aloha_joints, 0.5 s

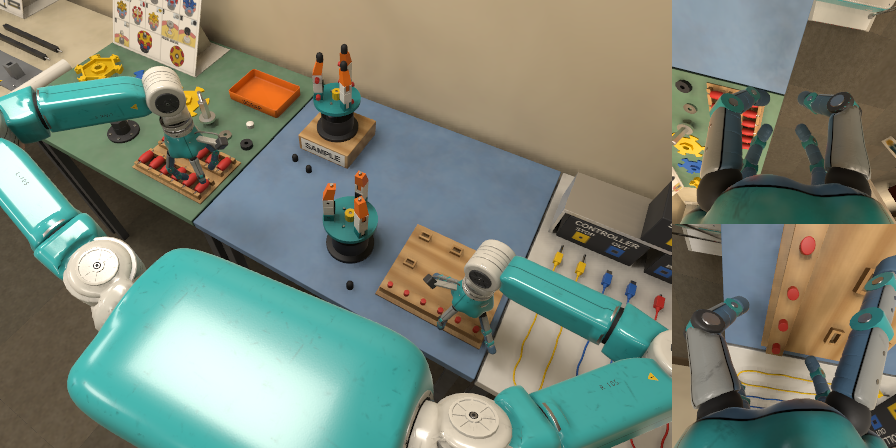R joints 65 67 -75 127 79 -79 111, 355 -251 62, 0 1 -100, 80 -60 0, 89, tips 0 -55 123, 96 0 109, 0 48 123, -93 0 111. L joints 98 96 -90 121 -73 83 -84, 367 387 224, 0 0 -100, -60 -80 0, 44, tips 0 29 123, 29 0 123, 0 -29 123, -29 0 123. Torso joints 435. Base. Camera -81 -173 932, 51 25 -82, 41 -91 -2
[1.711, 1.682, -1.579, 2.117, -1.282, 1.444, -1.472, 0.35, 0.000, 0.029, 0.123, 0.029, 0.000, 0.123, 0.000, -0.029, 0.123, -0.029, 0.000, 0.123, 1.142, 1.175, -1.304, 2.215, 1.370, -1.372, 1.937, 0.70, 0.000, -0.055, 0.123, 0.096, 0.000, 0.109, 0.000, 0.048, 0.123, -0.093, 0.000, 0.111, 0.435, 0.000, 0.000, 0.000]

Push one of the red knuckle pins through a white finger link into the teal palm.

[1.711, 1.682, -1.579, 2.117, -1.282, 1.444, -1.472, 0.35, 0.000, 0.029, 0.123, 0.029, 0.000, 0.123, 0.000, -0.029, 0.123, -0.029, 0.000, 0.123, 1.129, 1.172, -1.311, 2.210, 1.353, -1.364, 1.935, 0.43, 0.000, -0.039, 0.123, 0.096, 0.000, 0.109, 0.000, 0.025, 0.123, -0.096, 0.000, 0.109, 0.435, 0.000, 0.000, 0.000]
